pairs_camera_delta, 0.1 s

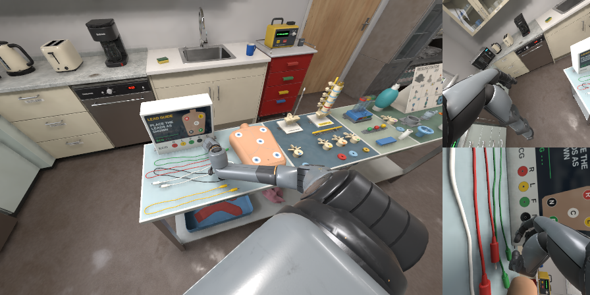R -36 -1 861, 34 2 94, -77 -57 29, 7, tips 17 29 108, 25 63 109, 6 44 75, -13 40 67. L -514 -53 135, 0 68 74, 58 60 -55, 96, tips 17 13 122, 29 -106 123, 6 -107 125, -18 -107 121. Base. Head -36 47. Camera 662, 0 -68 -74

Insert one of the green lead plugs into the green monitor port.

R: position x=+8 y=-7 z=+3 rotation rx=+0.0 ry=+4.6 rz=+4.3 grip=+1 thumb thumb_x=+0 thumb_y=+1 thumb_z=+0 index index_x=+0 index_y=+0 index_z=+0 middle middle_x=+0 middle_y=+0 middle_z=+0 ring ring_x=+0 ring_y=+0 ring_z=+0 | L: position x=+0 y=+0 z=+0 | base forward=+0 left=+0 turn_left=+0.0
